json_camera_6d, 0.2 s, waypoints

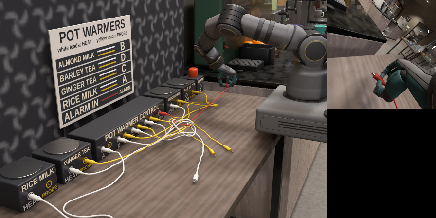R 271 -90 1676, 2 90 43, 100 -2 -1, 1, tips 15 29 90, 16 47 92, 6 38 53. Base. Camera 1358, -2 -94 -33
{"arm": {"position": [0.271, -0.090, 1.676], "rotation": [-0.003, -0.425, 0.905, 1.000, -0.023, -0.008], "gripper": 0.001, "thumb": [0.015, 0.029, 0.090], "index": [0.016, 0.047, 0.092], "middle": [0.006, 0.038, 0.053]}, "base": [0.000, 0.000, 0.000]}

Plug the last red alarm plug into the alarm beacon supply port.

{"arm": {"position": [0.274, -0.092, 1.680], "rotation": [-0.004, -0.427, 0.904, 1.000, -0.023, -0.007], "gripper": 0.000, "thumb": [0.017, 0.045, 0.081], "index": [0.019, 0.031, 0.082], "middle": [0.006, 0.037, 0.054]}, "base": [0.000, 0.000, 0.000]}
